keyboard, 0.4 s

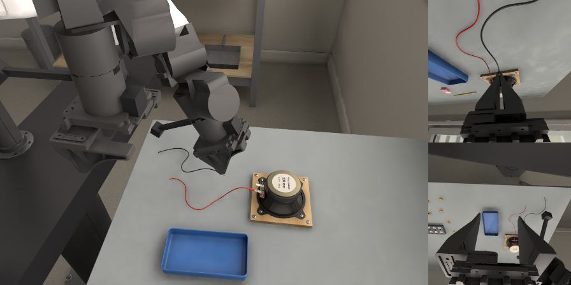R -187 340 324, -1 100 -3, 20 3 98, 75. L 3 504 416, 47 86 -18, 32 3 95, 3. Camera 1359, -1 71 70, 100 2 0

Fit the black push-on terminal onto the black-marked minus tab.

L> d28 r2 s17 i2 q10 j4 x3
